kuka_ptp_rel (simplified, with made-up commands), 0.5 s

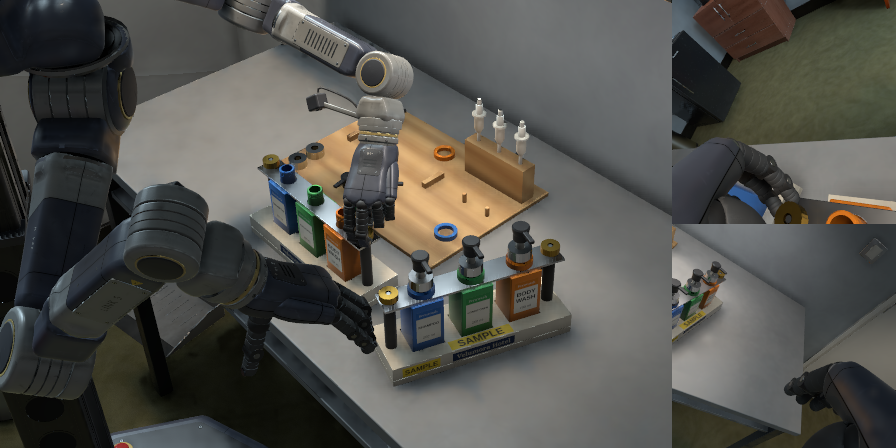R joints 107 57 -40 99 81 -108 -35, 271 -522 384, 0 0 -100, 98 20 0, 96, tips 15 -12 123, 21 106 124, 4 106 125, -13 107 122, -28 104 102. L joints 12 57 -83 66 92 -68 -72, 421 -64 143, 1 0 -100, 45 89 0, 20, tips 15 -30 124, 24 -65 125, 6 -64 125, -10 -41 58, -21 -40 53. Torso joints 704. Base. Camera 212 -1287 1160, 10 77 -63, 98 -19 -7

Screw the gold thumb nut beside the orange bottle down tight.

R: PTP_REL {A1 0.06, A2 -0.03, A3 0.04, A4 0.28, A5 0.06, A6 -0.07, A7 0.18}
L: PTP_REL {A1 -3.30, A2 1.18, A3 1.14, A4 -4.58, A5 2.62, A6 -4.44, A7 -8.24}
L: GRIP(31.3)
L: SET_thumb({thumb_x -1.8, thumb_y 17.3, thumb_z 3.6})
L: SET_index({index_x 1.0, index_y -12.2, index_z 2.0})
L: SET_middle({middle_x 0.8, middle_y -14.5, middle_z 2.4})
L: SET_ring({ring_x 0.1, ring_y -0.2, ring_z 2.3})
L: SET_little({little_x -0.1, little_y -0.3, little_z 1.5})
